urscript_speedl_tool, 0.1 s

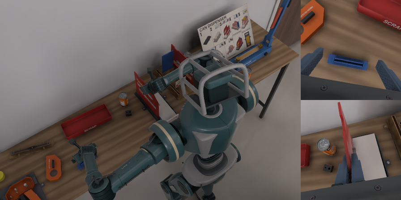R -82 1387 1072, -36 77 53, 83 0 56, 5. L -416 1472 706, -35 86 38, 75 1 66, 110. Base. Camera 1582, -3 82 58, 100 4 0

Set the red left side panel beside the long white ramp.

speedl(in_tool([-0.028, 0.000, 0.017, 0.00, 0.06, 0.00]), a=5) # right
rq_move(255) # right
speedl(in_tool([0.000, 0.000, 0.000, 0.00, 0.00, 0.00]), a=5) # left
rq_move(0) # left
set_base([0.000, 0.000, 0.00])
